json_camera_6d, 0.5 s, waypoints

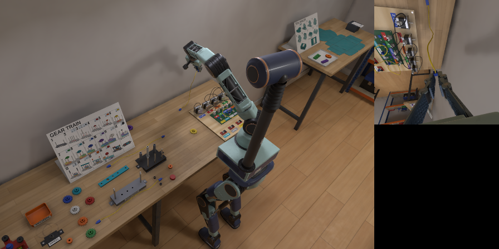R 77 -374 1927, 20 23 95, -86 -41 29, 11. Base. Camera 1384, 9 -70 -71
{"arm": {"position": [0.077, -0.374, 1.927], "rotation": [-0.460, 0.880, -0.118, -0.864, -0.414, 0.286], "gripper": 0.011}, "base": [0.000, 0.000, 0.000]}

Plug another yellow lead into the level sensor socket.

{"arm": {"position": [0.042, -0.429, 1.804], "rotation": [-0.456, 0.882, -0.121, -0.866, -0.409, 0.288], "gripper": 0.000}, "base": [0.000, 0.000, 0.000]}
